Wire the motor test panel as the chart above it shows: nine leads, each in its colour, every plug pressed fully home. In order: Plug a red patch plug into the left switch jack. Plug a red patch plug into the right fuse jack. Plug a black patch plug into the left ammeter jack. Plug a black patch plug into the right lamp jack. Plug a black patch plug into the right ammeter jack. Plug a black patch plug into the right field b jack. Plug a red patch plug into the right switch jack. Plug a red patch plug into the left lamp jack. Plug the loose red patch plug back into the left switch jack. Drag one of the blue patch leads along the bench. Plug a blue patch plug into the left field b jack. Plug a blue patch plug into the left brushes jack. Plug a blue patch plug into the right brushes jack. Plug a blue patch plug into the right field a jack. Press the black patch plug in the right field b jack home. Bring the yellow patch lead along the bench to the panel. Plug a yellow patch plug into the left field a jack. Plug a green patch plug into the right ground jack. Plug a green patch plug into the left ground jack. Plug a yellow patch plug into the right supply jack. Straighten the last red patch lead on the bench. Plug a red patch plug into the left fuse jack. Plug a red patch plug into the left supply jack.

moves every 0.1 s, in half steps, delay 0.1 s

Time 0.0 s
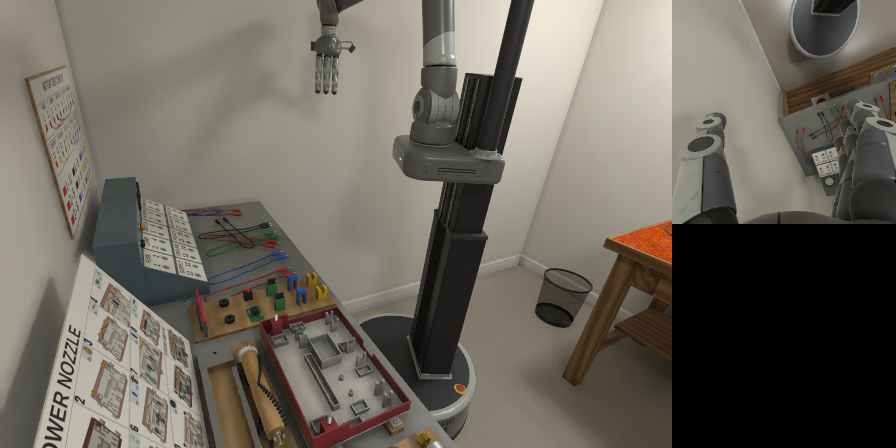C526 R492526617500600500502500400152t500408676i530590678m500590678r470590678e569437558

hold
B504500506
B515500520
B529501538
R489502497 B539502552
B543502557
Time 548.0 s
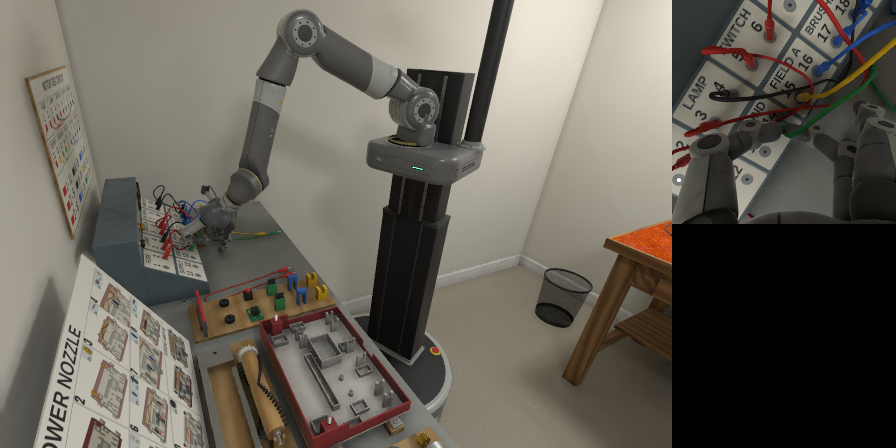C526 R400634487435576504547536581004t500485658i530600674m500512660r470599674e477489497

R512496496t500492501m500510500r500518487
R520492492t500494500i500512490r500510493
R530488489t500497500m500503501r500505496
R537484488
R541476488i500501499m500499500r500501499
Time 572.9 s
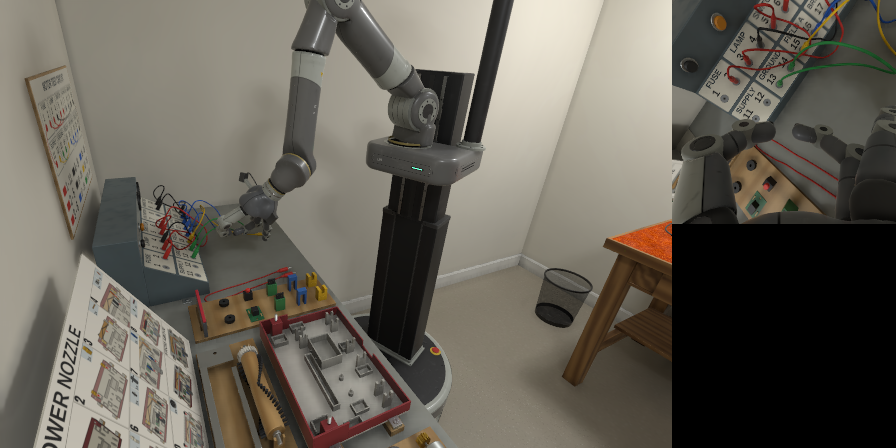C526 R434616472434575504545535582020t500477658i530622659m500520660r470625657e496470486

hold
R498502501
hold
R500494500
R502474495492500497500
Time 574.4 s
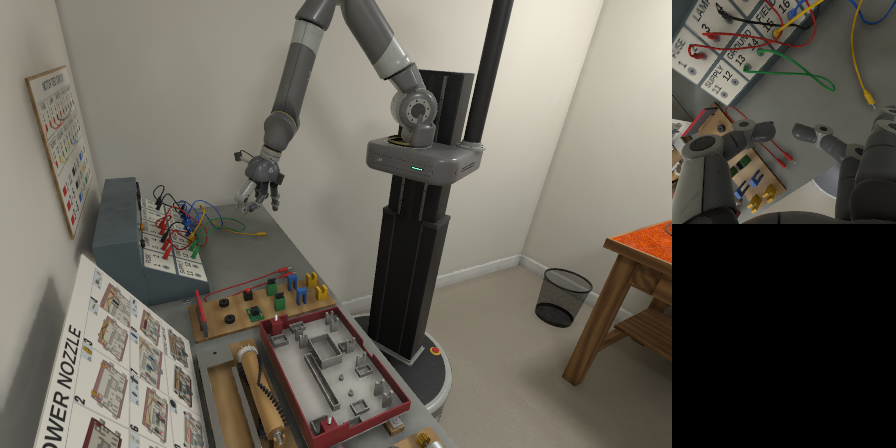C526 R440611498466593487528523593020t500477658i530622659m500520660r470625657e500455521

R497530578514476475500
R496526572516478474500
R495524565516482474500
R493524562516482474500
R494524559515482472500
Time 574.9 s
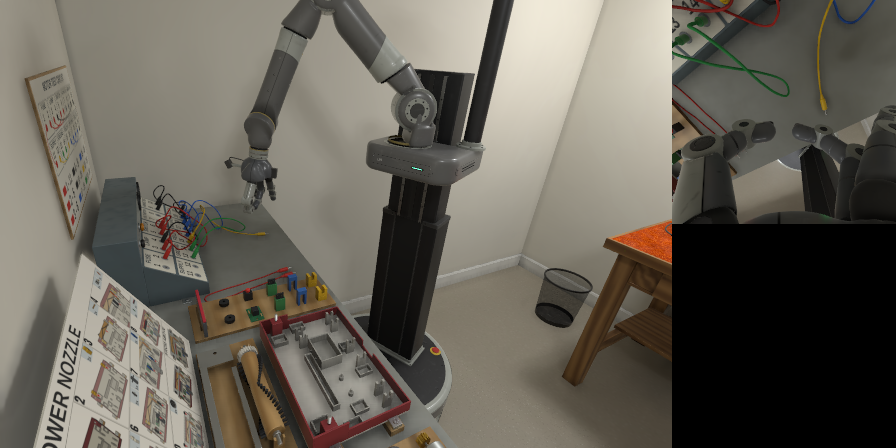C526 R439619519491599495511506599020t500477658i530622659m500520660r470625657e492461525

R493524553517484471500
R495522547517486471500
R495522543516486469500
R493520539514488470500
R494518532512490476500
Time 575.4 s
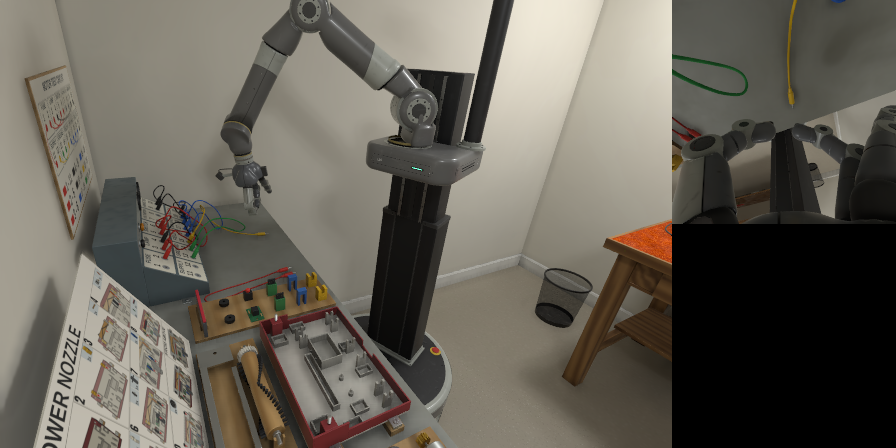C526 R438625533519598510496491599020t500477658i530622659m500520660r470625657e482474521

R498516521511492478500e470546490
R500516513510494484500
R498514510505494488500
R500508504
hold
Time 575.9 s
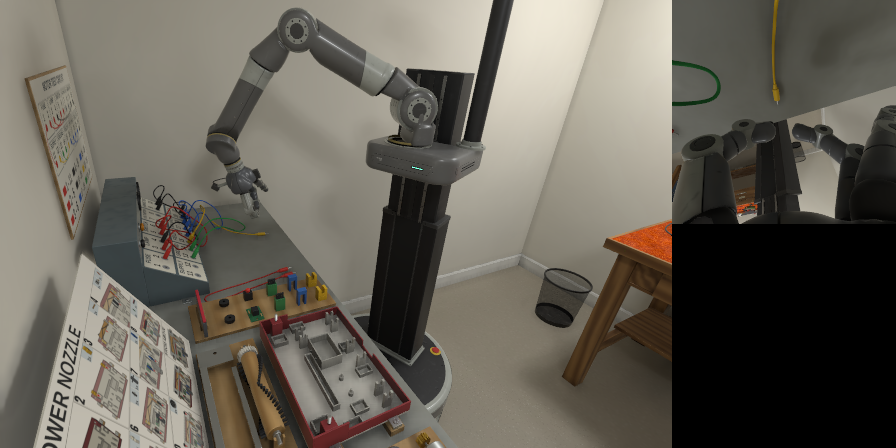C526 R438629539533592519487485598020t500477658i530622659m500520660r470625657e474486518

hold
R500500500
R498504501501502497500
R498522501502504486500
R500542500504504473500
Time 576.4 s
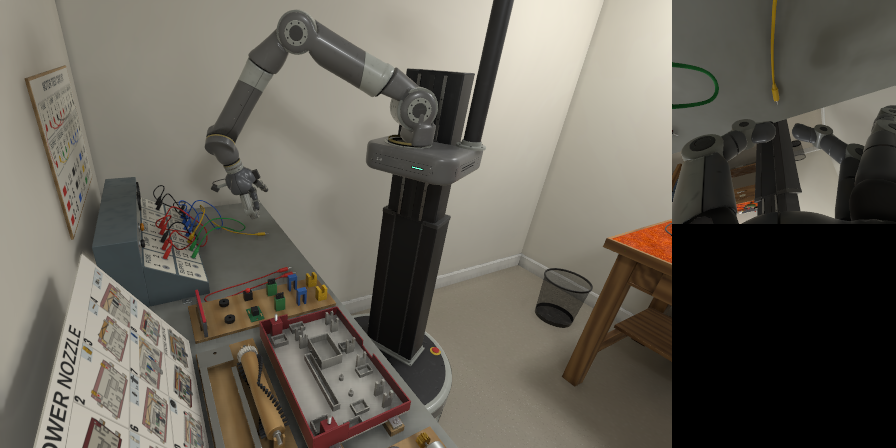C526 R438630539536591519488484598020t500477658i530622659m500520660r470625657e474487518

R500554500504504469500
R500554500503506467500
R501550502503506467500
R500550500505504470500
R502544499503502483500
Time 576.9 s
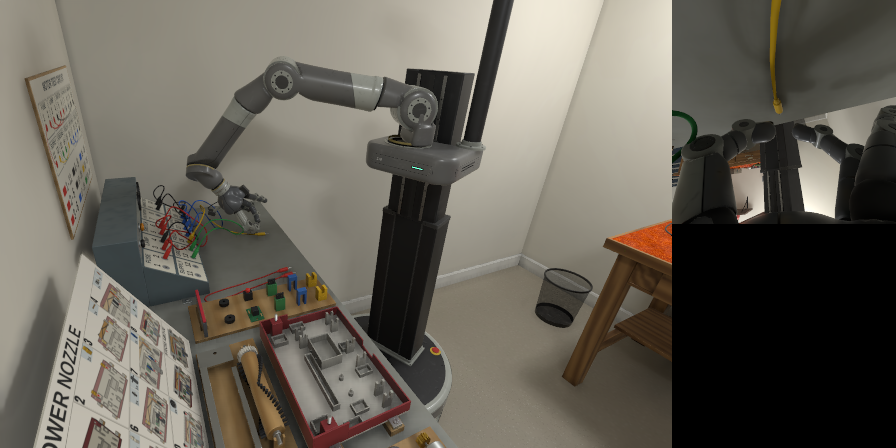C526 R438643539562576520488484598020t500477658i530622659m500520660r470625657e464516518

R502534499499502494500
R503522501
R501518502
R499514498
R500510500
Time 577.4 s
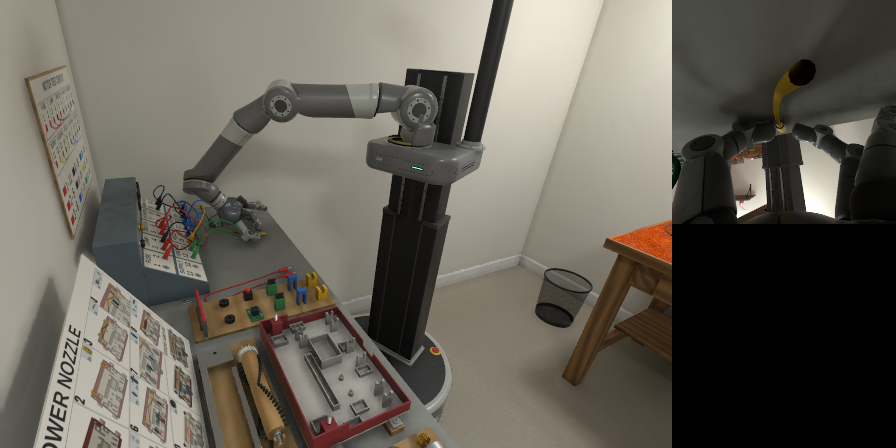C526 R439650539567572519488485598019t500478657i530622659m500520660r470625657e463531519

R498508501t500503501i500502498m500495500
hold
Rt500503502m500495500
Rt500502502i500503497m500495500
Rt500502502m500495500
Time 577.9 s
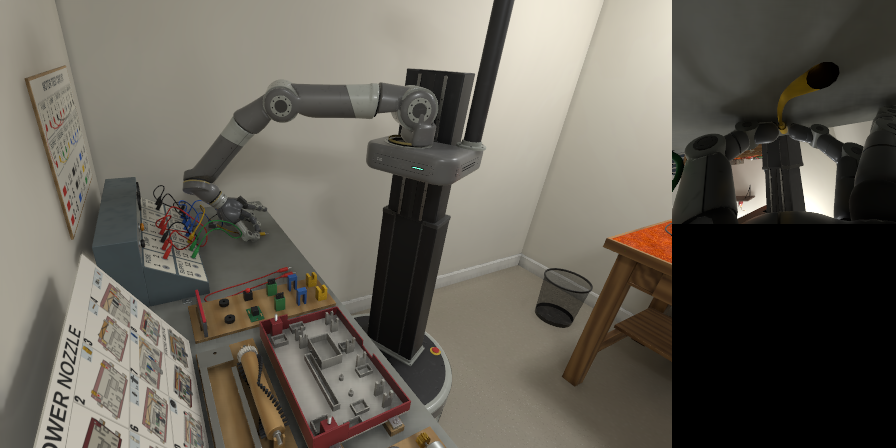C526 R439651538566572519488486598011t500482656i530621660m500516660r470625657e463532519

Rt500503501m500495500
Rt500503501m500495500
Rt500503501m500495500
Rt500501500i500503497m500497498r500499501
Rt500503499i500499500m500494496r500493506
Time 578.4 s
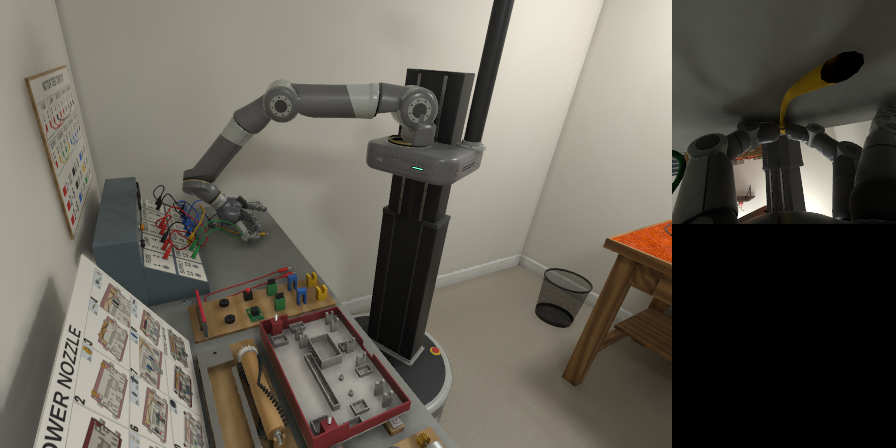C526 R439650538566572519488485598005t500483657i530621660m500511661r470625657e463532519

R503504505i500496503m500493496
R503496505i500495504r500492506
R502488504i500495504r500492506
R502480499m500494497r500492506
R501476497i500499501m500495497r500492505
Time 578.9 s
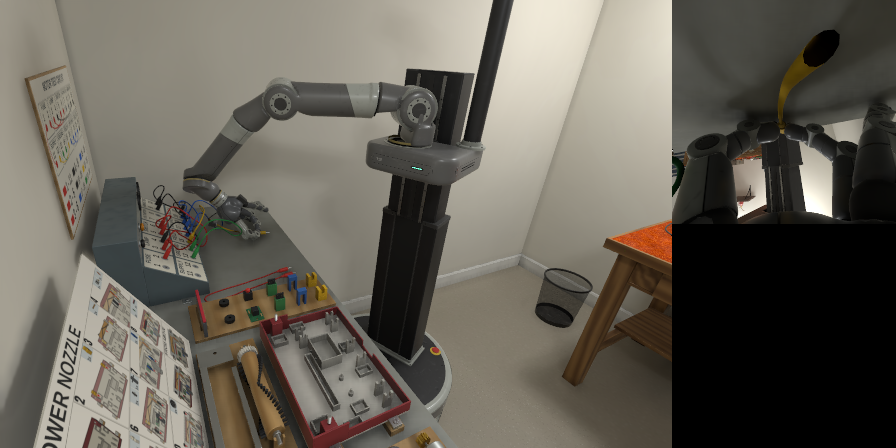C526 R439649539566572519488484598005t500483658i530612667m500510661r470615665e463530518

R499472498t500502499i500501499m500496498r500492505
R499476498i500503498r500496502
Ri500504497r500501500
R500498500i500502498r500502499
Ri500502498r500502499
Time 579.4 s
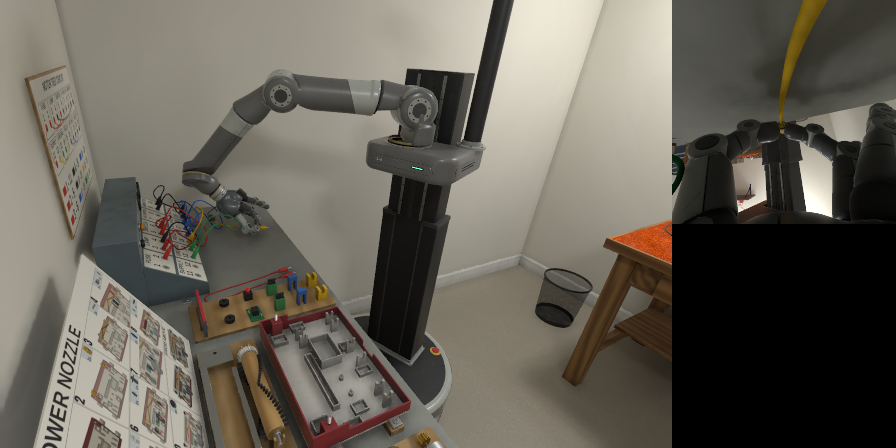C526 R439644539566572519488485598005t500483658i530614666m500510661r470608669e463525518

hold
R501500502i500497502r500501499
hold
R501500502
hold
hold
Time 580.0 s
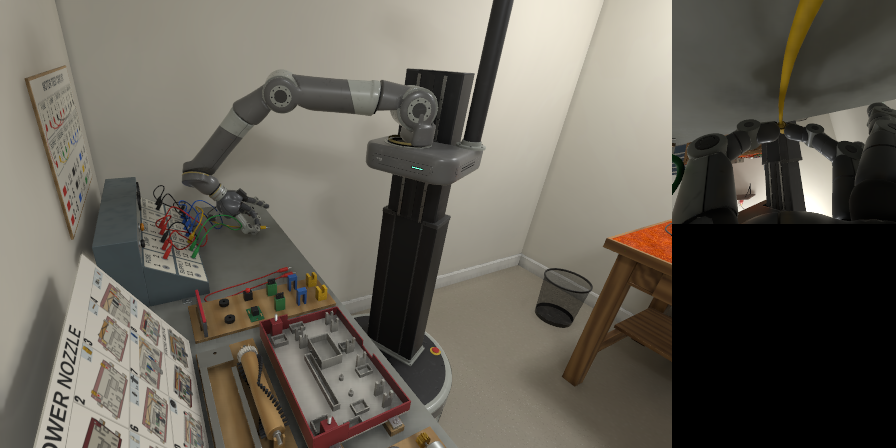C526 R439644539566572519488485598005t500483658i530612667m500510661r470610668e463525518

R500500500
hold
Rt500503498m500495497r500501499
R500498500t500505498i500497502m500492496r500499501
R500496500t500507497i500495503m500489494r500494504
R503492501t500507496i500493504r500492505
R506488504i500492504m500488493r500492505
R510480506t500507496i500492504r500492504
R514472506i500492504r500494503
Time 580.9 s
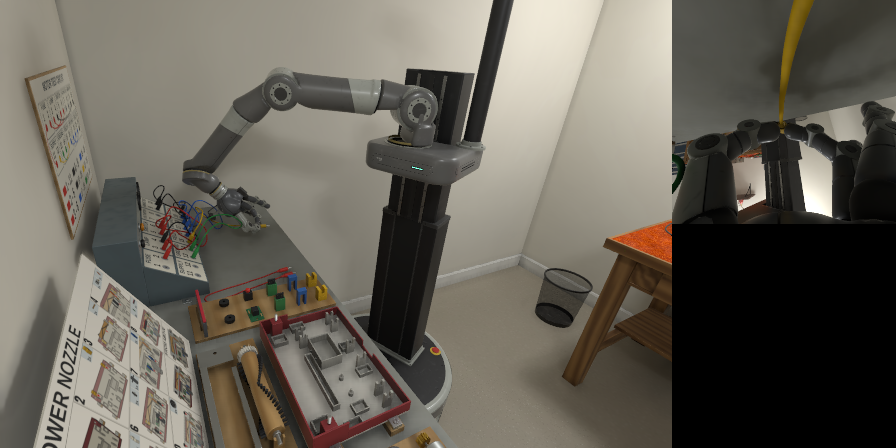C526 R439642540566572519488485598004t500483658i530605671m500510661r470603672e463523518

R517458507i500493504r500495502e506450504
R518446504r500496502e511440503
R510432484501502502500t500508496m500487493e515432494
R499422458501504506500t500510495m500485491
R491428442499512516500t500511494i500499500m500483489
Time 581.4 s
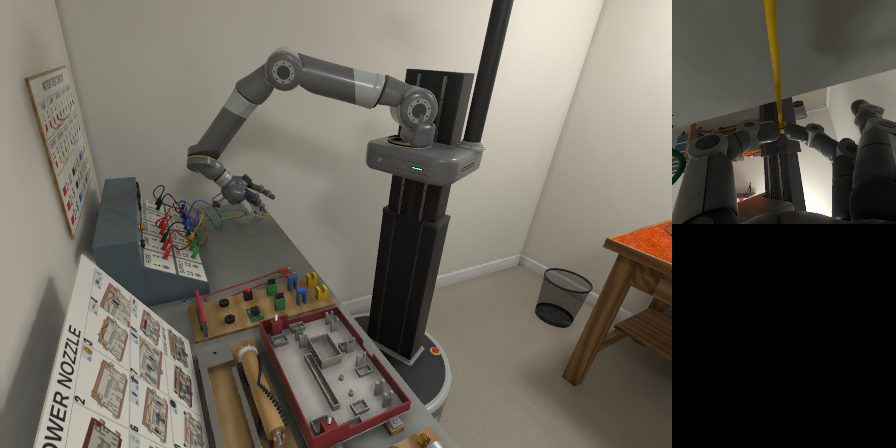C526 R443629540566573519489484598004t500483658i530596676m500510661r470596676e466508518

R489440434498518526500t500513493m500480488r500499500
R488452437497520529500t500511494i500499500m500482489
R490460440495520530500t500513492m500480487
R491468442493520530500t500514491m500478485
R491474446493520530500t500513492m500480487
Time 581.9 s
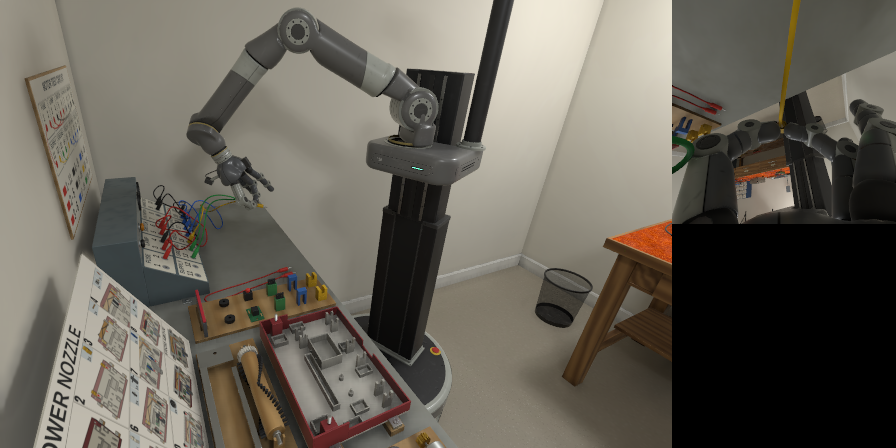C526 R440614522549587508508486599004t500483659i530594676m500510661r470594676e476484513

R491478451493520530500t500514491m500478485
R492482453491520531500t500516490m500476483
R493484456490518532500
R494486458491516531500
R494488458491516531500
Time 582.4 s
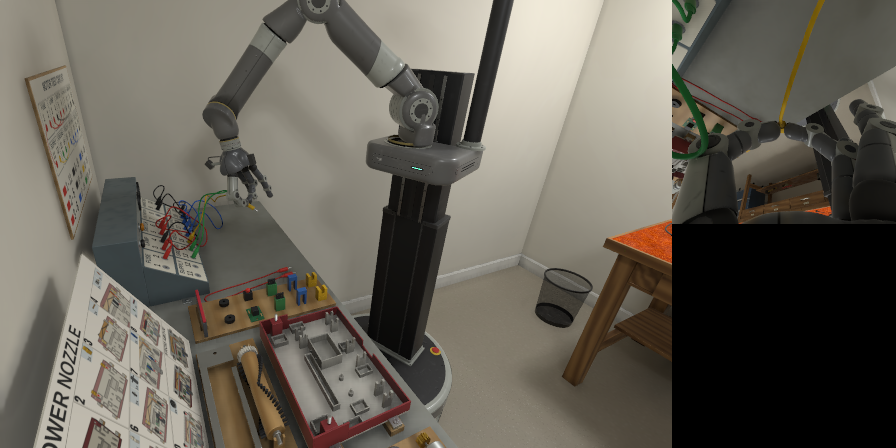C526 R437609508521598495528499596004t500483659i530594676m500510661r470594676e488467513

R494492458490518534500
R495494460490516534500
R496496462492516533500
R496498462492516533500
R498500461493514535500
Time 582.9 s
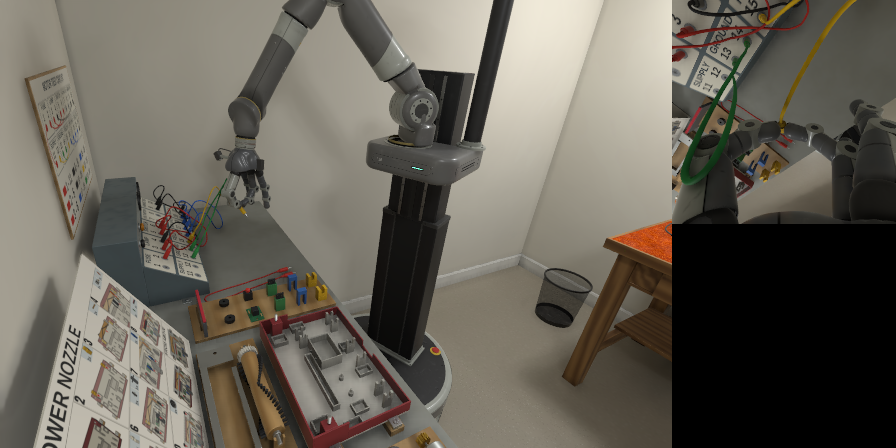C526 R435607496489598486541518590004t500483659i530594676m500510661r470594676e498457513

R496500462496514536500
R496504462498514535500
R495506460498514535500e483512511
R496508457498514535500
R495512455500512536500
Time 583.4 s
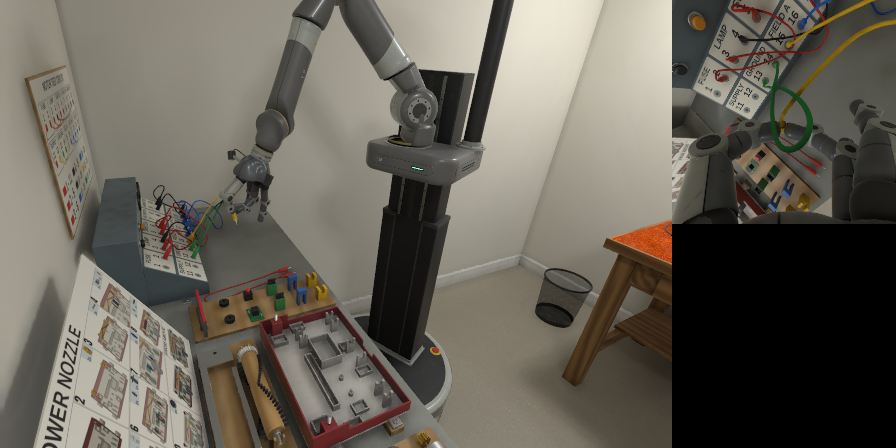C526 R433607486456588486544535583004t500483659i530594676m500510661r470594676e499456517

R495516455505512536500
R496520453507514535500
R495524455510514533500
R494528458515514533500
R493532456516514532500
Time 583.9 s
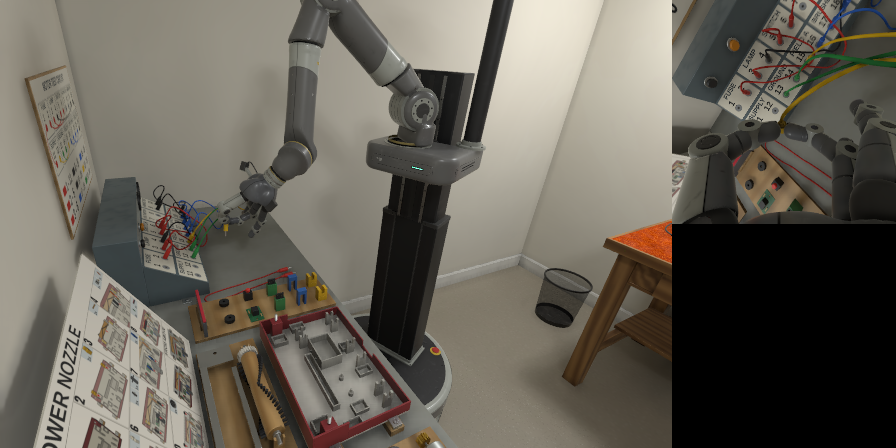C526 R431611474429570497541545579004t500483659i530594676m500510661r470594676e490467502

R493538456520514530500
R491544460524516528500
R488550463526518525500
R482554469527518522500
R477554476523516519500e507610429
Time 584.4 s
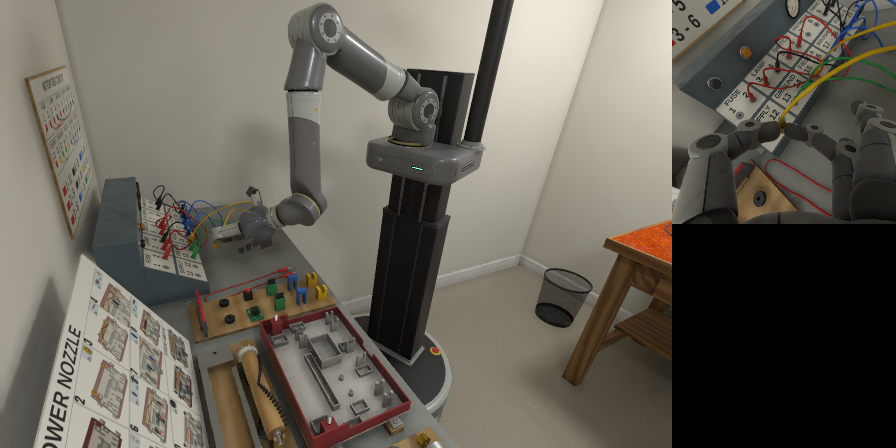C526 R428620464414547519541540582004t500483659i530594676m500510661r470594676e489491472

R474550484519514515500
R470542495514510511500
R470530499511506508500t500515491m500478486
R482516500506504504500t500515490m500477484
R496506500t500515491m500478486r500499501
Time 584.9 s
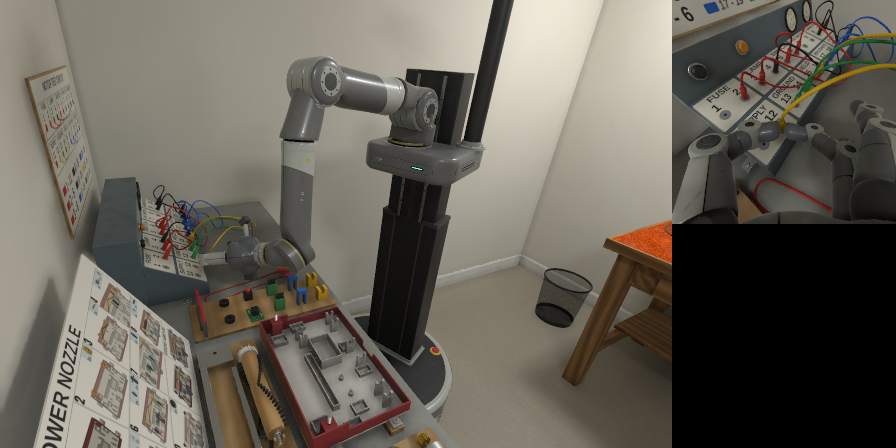C526 R420632461412531536545532583004t500483659i530594676m500510661r470594676e490515460

Rt500513492i500499500m500480487
Rt500510494i500497501m500485491r500497501
Rt500508495i500498501m500487493r500498501
Ri500500501r500499500
Ri500501500r500502499
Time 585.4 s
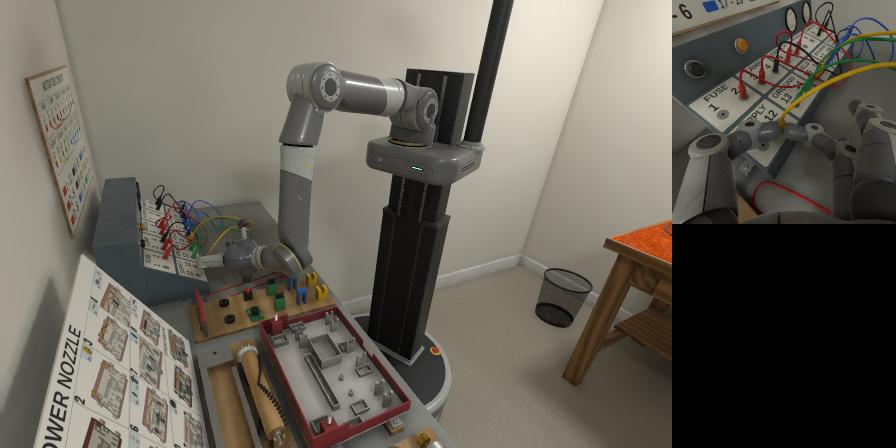C526 R420633461412530537546531583004t500483659i530592677m500510661r470592677e490516460

R497500499
hold
hold
hold
R492494506
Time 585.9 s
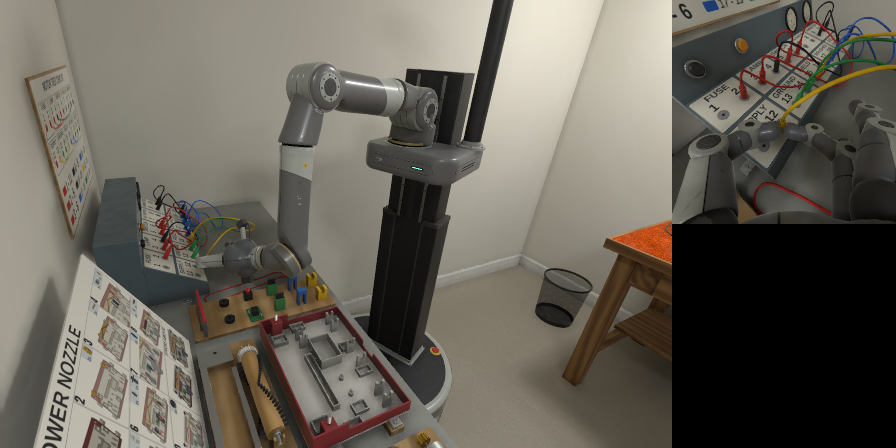C526 R419633461412530537546531583004t500483659i530593677m500510662r470594676e489517460

R482488514
R480490514
R485498510
R490504503
R495508498
